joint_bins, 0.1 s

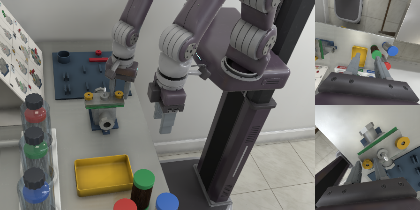R joints -37 37 33 80 -1 31 152, 403 68 959, 1 0 -100, 91 -41 1, 37. L joints 31 19 5 117 0 39 -29, 357 367 1112, -1 0 -100, -2 100 0, 43. Torso joints 822. Base. Camera 607 945 1698, -28 -71 -65, -96 25 14

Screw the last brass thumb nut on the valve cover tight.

128 128 128 128 128 128 128 107 128 128 128 128 128 128 128 117 128 128 128 128
